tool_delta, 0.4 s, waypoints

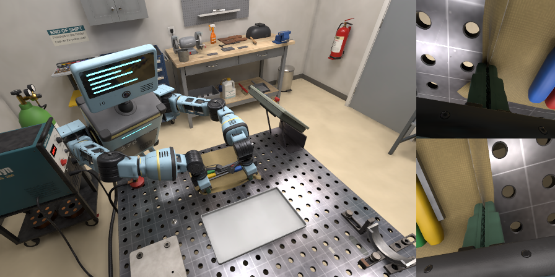R -61 792 599, 20 98 6, 31 -1 -95, 2. L 141 792 663, 19 98 6, -31 0 95, 2. Base. Camera 807, -5 63 78, 100 8 0

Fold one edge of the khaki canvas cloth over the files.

R505489473500499499502 L494513472499500500502 B500500500
